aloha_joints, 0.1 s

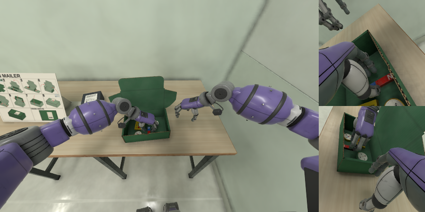R joints 52 63 -57 110 82 -53 -23, 407 -192 124, 0 0 -100, 52 86 0, 64, tips 15 7 125, 24 86 126, 6 86 125, -10 40 66. L joints 64 31 -79 87 87 -53 -46, 410 6 41, 0 0 -100, 2 100 0, 27, tips 15 -25 124, 23 -68 125, 6 -68 125, -10 -41 66. Torso joints 536. Base. Camera 87 -11 571, 68 -9 -73, -14 -99 0
[1.112, 0.538, -1.374, 1.513, 1.525, -0.920, -0.811, 0.29, 0.015, -0.025, 0.124, 0.023, -0.068, 0.125, 0.006, -0.068, 0.125, -0.010, -0.041, 0.066, 0.904, 1.096, -0.988, 1.912, 1.433, -0.924, -0.393, 0.67, 0.015, 0.007, 0.125, 0.024, 0.086, 0.126, 0.006, 0.086, 0.125, -0.010, 0.040, 0.066, 0.536, 0.000, 0.000, 0.000]

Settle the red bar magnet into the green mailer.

[1.084, 0.525, -1.377, 1.479, 1.519, -0.896, -0.846, 0.22, 0.016, -0.032, 0.122, 0.024, -0.064, 0.124, 0.006, -0.065, 0.124, -0.010, -0.041, 0.064, 0.903, 1.095, -0.988, 1.912, 1.433, -0.924, -0.394, 0.67, 0.015, 0.007, 0.124, 0.024, 0.086, 0.126, 0.006, 0.086, 0.125, -0.010, 0.040, 0.066, 0.536, 0.000, 0.000, 0.000]
